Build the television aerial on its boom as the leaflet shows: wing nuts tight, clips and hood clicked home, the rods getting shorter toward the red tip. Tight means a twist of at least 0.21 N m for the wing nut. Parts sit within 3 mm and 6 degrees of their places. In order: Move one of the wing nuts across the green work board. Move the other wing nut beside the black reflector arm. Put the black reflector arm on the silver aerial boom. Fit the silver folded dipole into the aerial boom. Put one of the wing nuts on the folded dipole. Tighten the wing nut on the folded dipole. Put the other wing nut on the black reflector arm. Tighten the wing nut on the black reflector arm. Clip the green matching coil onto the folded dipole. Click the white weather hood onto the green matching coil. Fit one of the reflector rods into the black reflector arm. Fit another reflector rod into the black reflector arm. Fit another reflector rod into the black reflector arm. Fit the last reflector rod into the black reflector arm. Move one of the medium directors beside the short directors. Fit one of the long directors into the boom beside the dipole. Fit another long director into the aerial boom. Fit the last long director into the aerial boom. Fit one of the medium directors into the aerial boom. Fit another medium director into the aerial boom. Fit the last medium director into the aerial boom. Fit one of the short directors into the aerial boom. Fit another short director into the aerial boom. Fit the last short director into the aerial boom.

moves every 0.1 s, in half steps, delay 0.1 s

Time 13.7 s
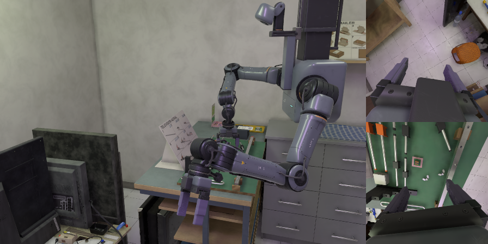C516 R560658641500600500600500502094e575556705 L501635442476588459454526585094e594623487

R502546477500496500460
R503566471500494500460
R504572467500494500460
R503566471500496500460
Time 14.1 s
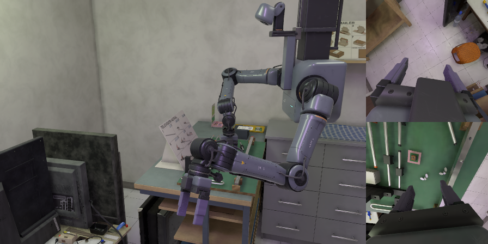C516 R561670636500600500600500506059e571563700 L501635442476588459454527585094e594623487

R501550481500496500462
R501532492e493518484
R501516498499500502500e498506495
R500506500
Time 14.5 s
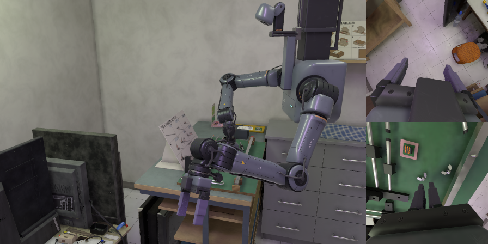C516 R561679632500600500600500508013e568570694 L501635442476588459454527585094e594623487

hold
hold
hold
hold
